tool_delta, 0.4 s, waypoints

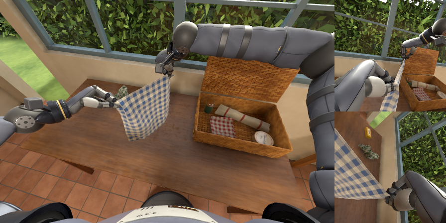R 4 336 468, 21 95 24, -74 0 67, 0, tips 14 42 124, 21 50 126, 4 49 126, -12 47 122, -28 49 109. L -182 337 298, 83 55 9, -8 27 -96, 0, tips 15 -42 125, 21 -52 126, 3 -48 126, -13 -47 122, -28 -49 109. Base. Head 0 52. Camera 755, 0 79 62, 100 0 0

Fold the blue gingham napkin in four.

R501510497499498495500t502519493i499489496m500494497r500500500l500500500 L502504496505505502500t502478492i498514495m501505497r500500500l500499500 B500500500
